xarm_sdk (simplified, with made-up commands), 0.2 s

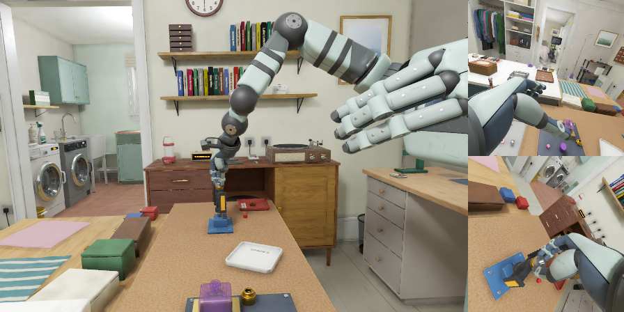R 499 -383 139, 1 0 -100, 22 -98 0, 18, tips 11 22 104, 20 53 105, 5 53 105, -8 35 48. L 419 221 330, 29 -83 -48, -95 -31 -4, 81, tips 13 10 103, 18 -89 104, 3 -89 105, -11 -90 102. Base. Camera 593 450 338, -17 -98 -14, -99 17 -2
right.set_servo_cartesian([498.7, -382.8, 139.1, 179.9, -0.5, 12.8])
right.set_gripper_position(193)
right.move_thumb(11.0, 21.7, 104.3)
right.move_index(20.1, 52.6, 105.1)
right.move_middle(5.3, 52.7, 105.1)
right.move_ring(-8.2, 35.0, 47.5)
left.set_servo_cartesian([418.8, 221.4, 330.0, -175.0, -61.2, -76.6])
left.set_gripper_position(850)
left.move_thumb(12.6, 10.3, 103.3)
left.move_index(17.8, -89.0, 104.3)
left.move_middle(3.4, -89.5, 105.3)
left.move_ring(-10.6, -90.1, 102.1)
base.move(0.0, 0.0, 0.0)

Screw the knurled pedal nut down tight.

right.set_servo_cartesian([499.8, -383.0, 139.7, 180.1, -0.6, -14.2])
right.set_gripper_position(39)
right.move_thumb(14.4, 32.7, 102.4)
right.move_index(19.2, 48.2, 104.2)
right.move_middle(5.1, 49.2, 103.4)
right.move_ring(-8.2, 35.5, 47.0)
left.set_servo_cartesian([419.0, 221.0, 330.0, -174.9, -61.2, -76.7])
base.move(0.1, 0.0, 0.0)
